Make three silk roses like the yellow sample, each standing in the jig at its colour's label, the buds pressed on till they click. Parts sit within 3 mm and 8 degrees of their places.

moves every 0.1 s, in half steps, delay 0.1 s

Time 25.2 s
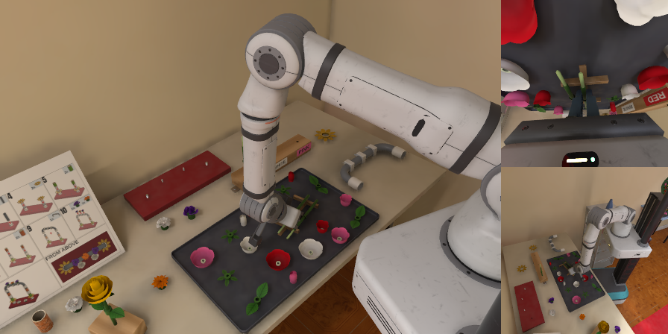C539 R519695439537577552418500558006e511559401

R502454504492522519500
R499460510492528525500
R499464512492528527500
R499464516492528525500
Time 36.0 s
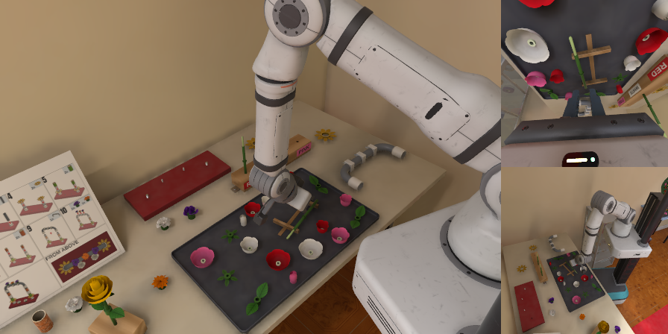C539 R525682436536580548423497564019e519542401

R501542490503490492500
R500528496
hold
hold
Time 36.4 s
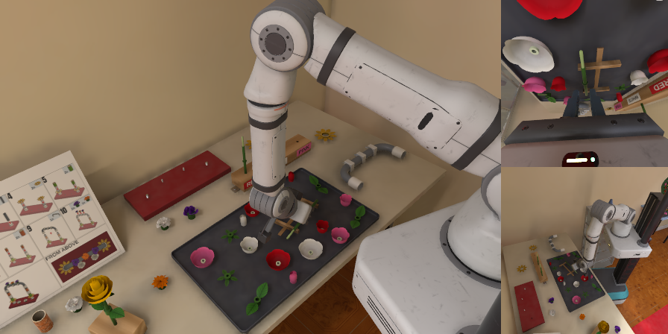C539 R525688435538576552419500558019e513551399

hold
R500524500
R502548500
R502552500
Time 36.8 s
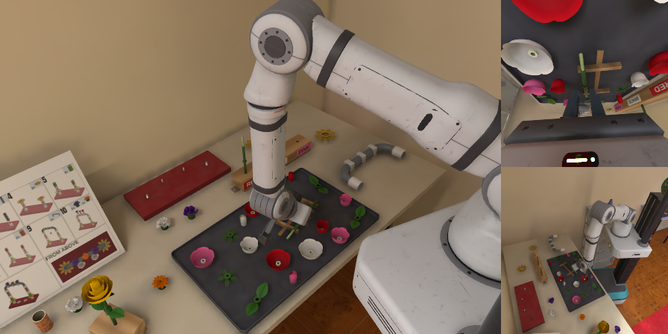C539 R526691435537577552419500558019e513552400

R500534500
R500516500
hold
hold
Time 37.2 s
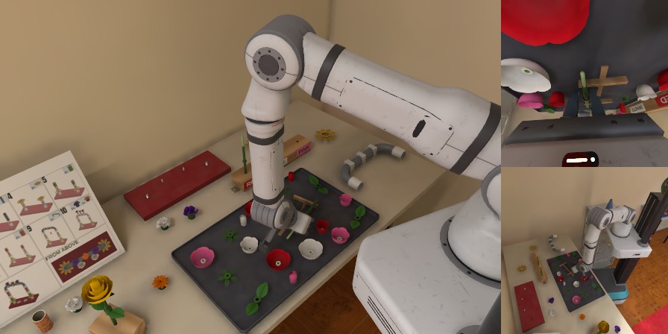C539 R526698435537577552419500558019e510560401

hold
R500500498500500500481
hold
hold
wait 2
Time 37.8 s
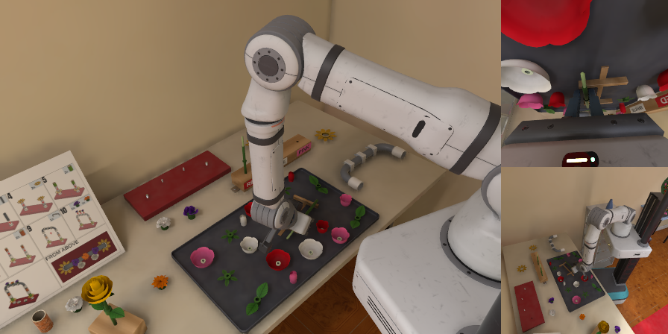C539 R526698435537577552419500558011e510560401

hold
hold
hold
R500472502
R502446502498504504500
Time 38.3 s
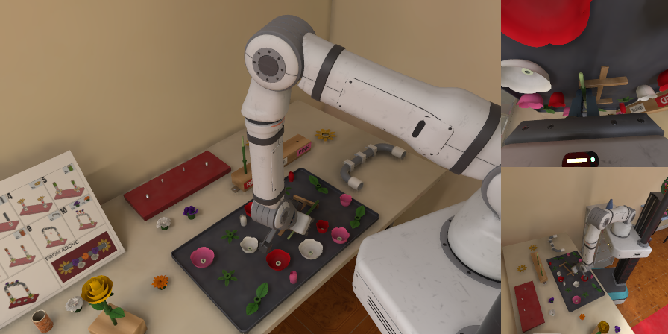C539 R526697435538577552419500558006e510560401

R502436506495514514500
R503444510494524522500
R503452518494528526500
R504456522494528526500
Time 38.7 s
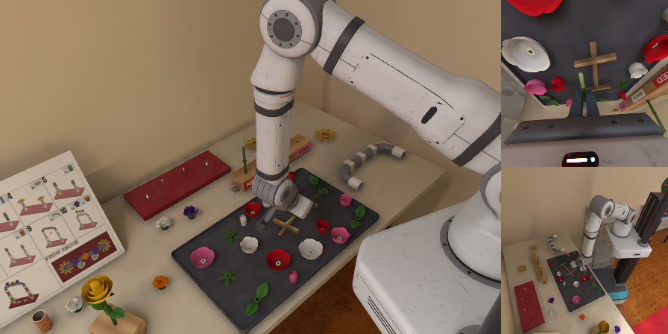C539 R526685436534582546426493567006e517547402

R506462527494528526500
R506466533496530526500
R505472539496530524500
R507476541496530524500
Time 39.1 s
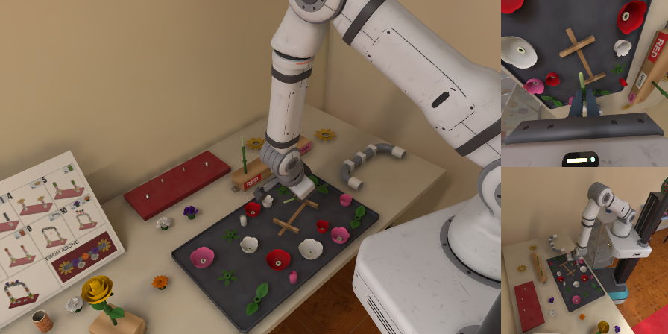C539 R527678442527589536444484581006e527536407

R509480543498530526500
R509482545498530526500
R509484545498528526500
R508486547498528526500
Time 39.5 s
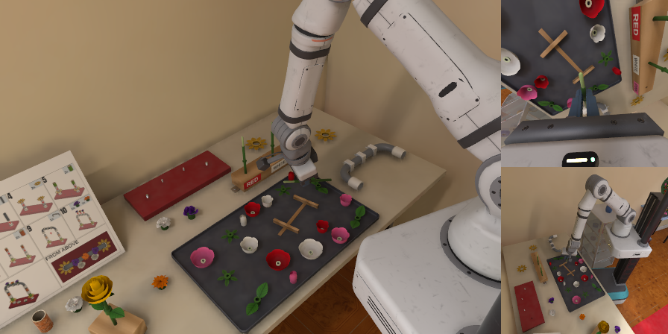C539 R529674451518594529466478592006e537531413

R508486547500528526500
R508484549500528526500
R508482549500528526500
R510484551500528526500
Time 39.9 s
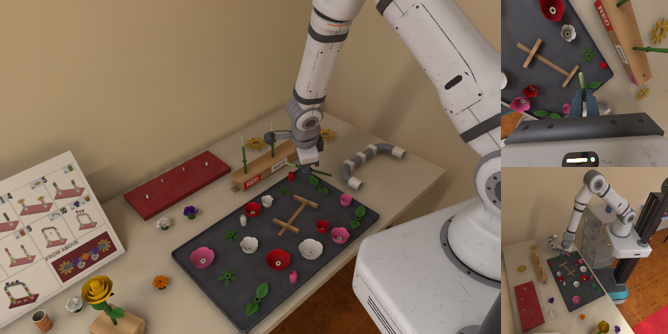C539 R530671462504596526493474596006e549528419

R510484551502528526500
R508484553502528528500
R508482553502528528500
R510482555502526528500
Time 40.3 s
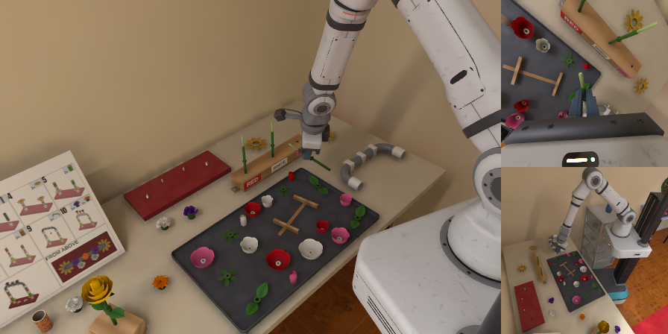C539 R532668471492596527515474595006e555527422

R510482557504526528500
R510480557504526528500
R509480559506526529500
R511480559506524531500
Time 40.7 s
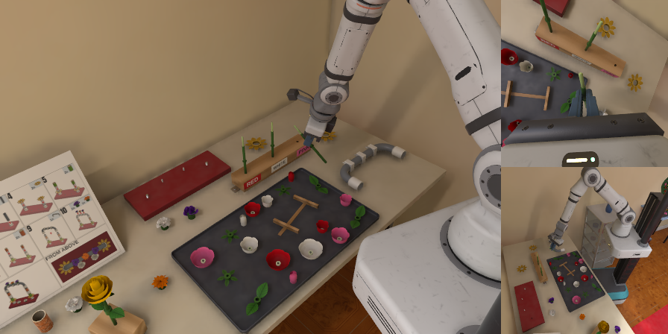C539 R534664483479592532538477590006e562527426

R511480561508524531500
R511480563508524531500
R509480563508524531500
R509482563508522531500
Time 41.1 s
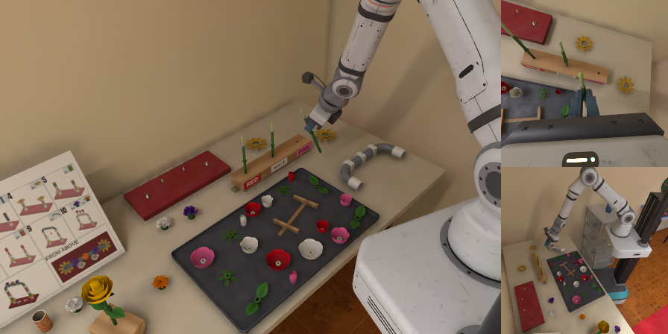C539 R536661495466584542557483580006e569528430

R507486567510522531500
R499494568510520531500
R488508571511518533500
R477522568510516531500
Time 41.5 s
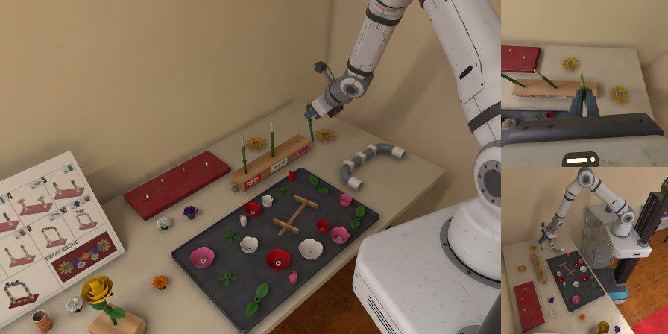C539 R536659509456573552571493570006e574533435

R471532558506510523500
R471532544503504510500
R480520523
hold
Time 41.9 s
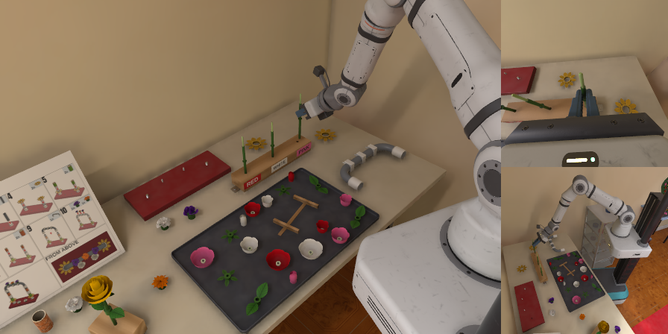C539 R531665521450564558576500565006e572545442

hold
hold
hold
R498504500
R498508500
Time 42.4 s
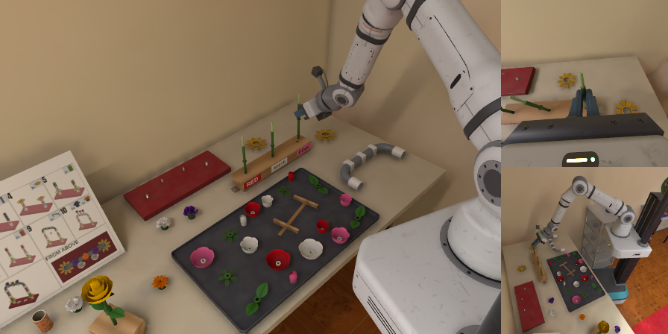C539 R530665521450564558576500565006e572546442

R496512500
R496512502
R498512500
R500512500
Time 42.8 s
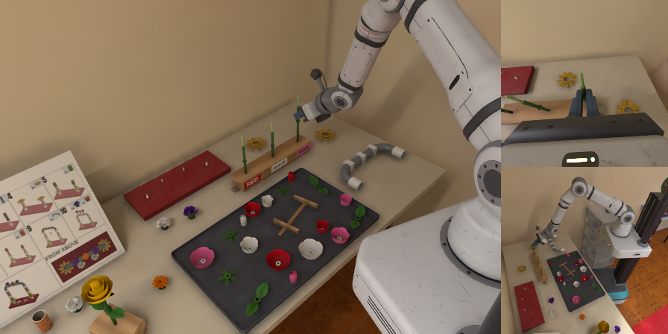C539 R530667521450564558576500565006e571548443

R500512500
R500510500
R500510498
R500512498
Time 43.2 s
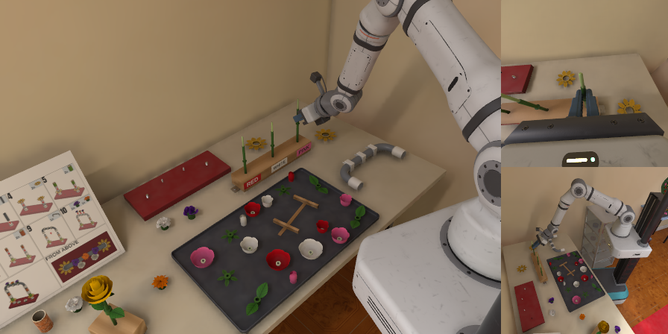C539 R530670521450564558576500565006e571550444

R500512500
R500512500
R502512500
R502512500
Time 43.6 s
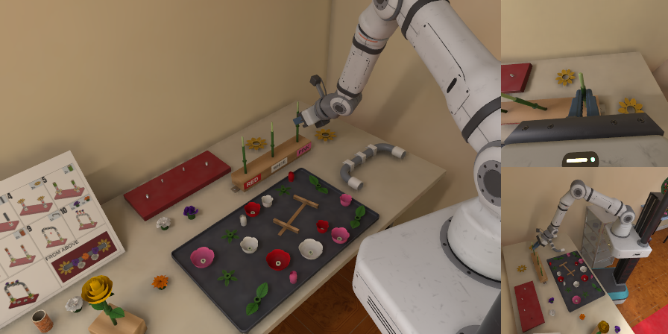C539 R529672521450564558576500565006e571552445

R500510500
R500510500
R500510500
R500512500
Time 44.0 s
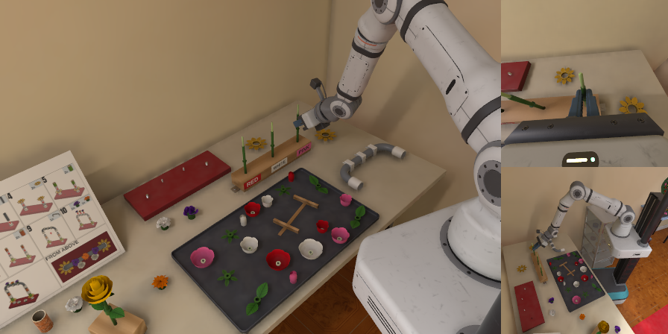C539 R530675521450564558576500565006e571554446

hold
hold
R500500500
hold
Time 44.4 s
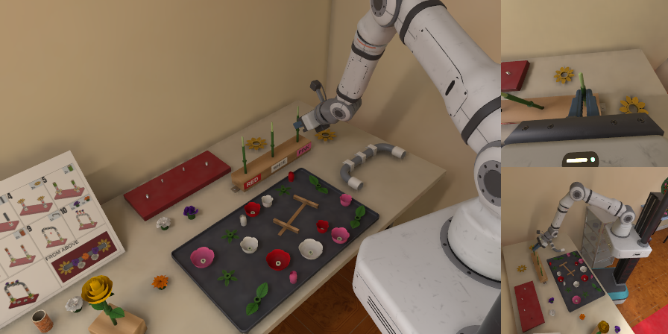C539 R530676521450564558576500565006e570556446

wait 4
R500500498500500500513
hold
hold
hold
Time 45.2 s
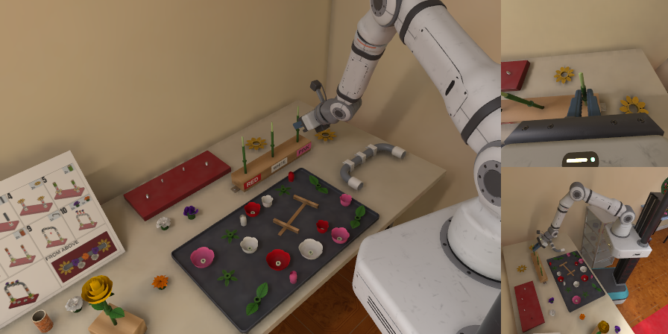C539 R530676521450564558576500565014e570555446

hold
hold
hold
hold
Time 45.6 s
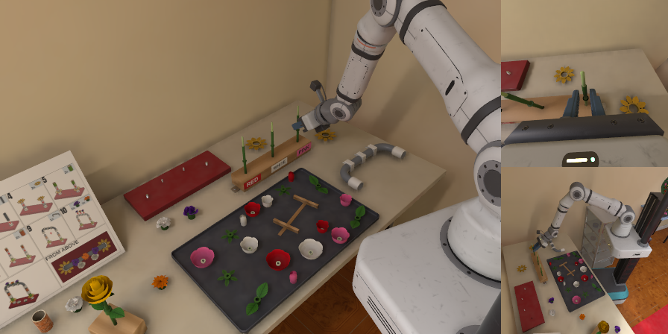C539 R530676521450564558576500565019e570555446

hold
hold
R517478481500500500509
R531452460500502500500
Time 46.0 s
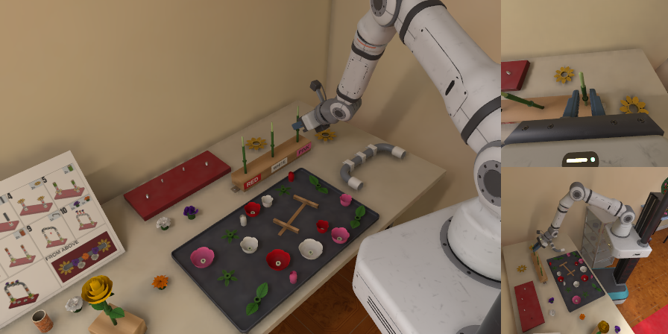C539 R530676521450564558576500565019e570555446

R534426452496506502500
R522422450490510503500
R501448438481514507500
R482482418471518508500
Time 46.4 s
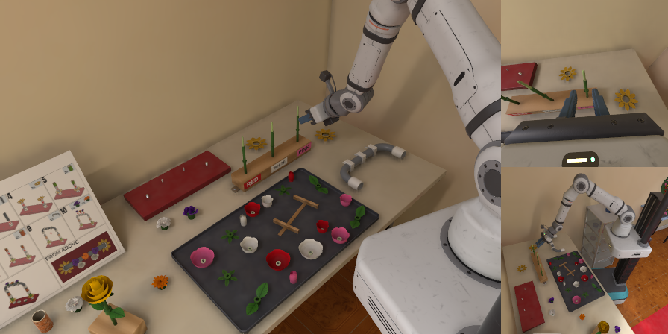C539 R535664512451565558578503562028e574541440

R471506407467522507500
R467514405465522507500
R467518403465522505500
R468520401468522504500
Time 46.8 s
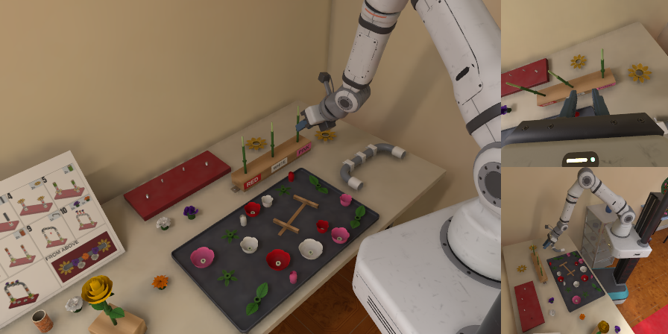C539 R531662494456574550586519548028e568532433

R468520397468524502500
R468522393468524502500
R466522391468524502500
R464522391468524500500
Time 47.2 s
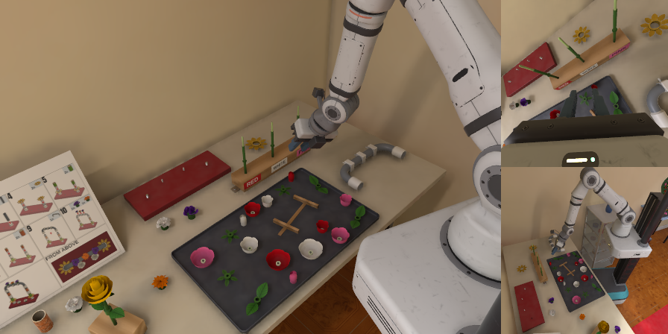C539 R524666473462584539592529527028e559528426

R464522389468522496500
R464522389470522496500
R464522389472522494500
R464522389475522492500
